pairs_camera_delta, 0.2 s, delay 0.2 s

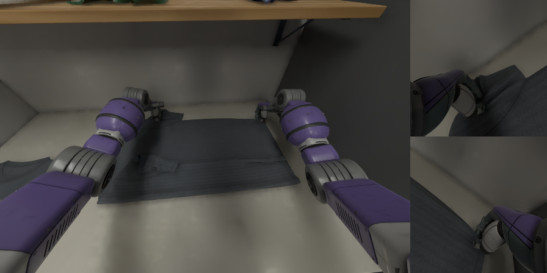R 276 -83 700, 0 66 76, -10 -75 65, 8, tips 16 39 122, 21 60 124, 4 64 124, -12 61 122. L -242 -91 707, 0 66 75, 10 75 -65, 14, tips 16 -36 122, 21 -63 124, 4 -66 124, -13 -66 122. Base. Head -6 49. Camera 1286, 0 -66 -75

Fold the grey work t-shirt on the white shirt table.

R: position x=+0 y=+3 z=-2 rotation rx=-0.1 ry=+0.0 rz=+0.0 grip=-1 thumb thumb_x=+0 thumb_y=+0 thumb_z=+1 index index_x=+0 index_y=-1 index_z=+0 middle middle_x=+0 middle_y=-2 middle_z=+0 ring ring_x=+0 ring_y=-3 ring_z=+0 | L: position x=+0 y=+5 z=-2 rotation rx=-0.2 ry=+0.0 rz=+0.0 grip=+1 thumb thumb_x=-1 thumb_y=-3 thumb_z=+1 index index_x=+0 index_y=+0 index_z=+0 middle middle_x=+0 middle_y=+2 middle_z=+1 ring ring_x=+0 ring_y=+3 ring_z=+0 | base forward=+0 left=+0 turn_left=+0.0
